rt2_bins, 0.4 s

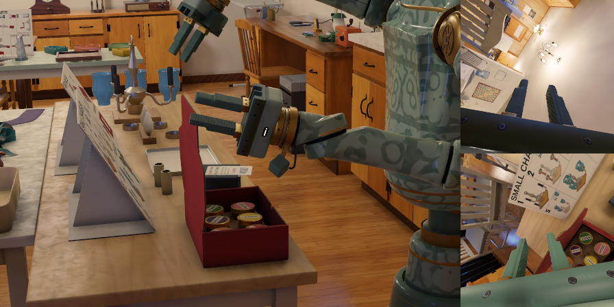R 603 -34 400, 56 14 -82, -54 -68 -49, 31. L 571 445 375, 97 2 26, -25 37 90, 30. Base. Camera 587 1633 630, -5 -96 -27, -100 6 -3

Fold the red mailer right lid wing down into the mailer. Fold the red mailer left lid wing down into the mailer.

0 145 106 119 146 157 92 184 149 163 61 89 209 165 185 128 128 128
